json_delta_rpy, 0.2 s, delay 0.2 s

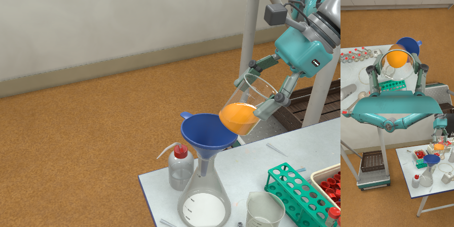R 874 654 367, 66 -12 -74, -8 -99 10, 67. Camera 1148 1044 702, -24 -75 -62, -94 33 -4

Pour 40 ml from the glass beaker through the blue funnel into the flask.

{"arm": {"position": {"x": 13.2, "y": -6.7, "z": -0.9}, "rotation": {"roll": -2.9, "pitch": -4.6, "yaw": 6.0}, "grip": 0.63}}
